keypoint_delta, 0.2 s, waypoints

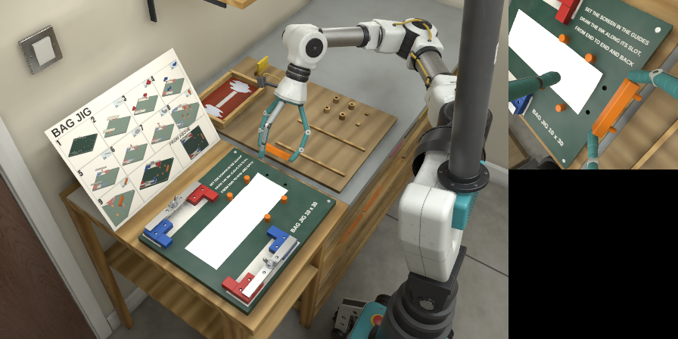R 38 910 907, -30 85 -42, 48 52 71, 99, tips 0 -54 200, 49 28 200, -49 28 200. Base. Camera 1004, -1 73 68, 100 1 0

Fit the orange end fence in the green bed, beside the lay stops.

R522528501480409477433455407t500500500i490497500m510498499 B500500500
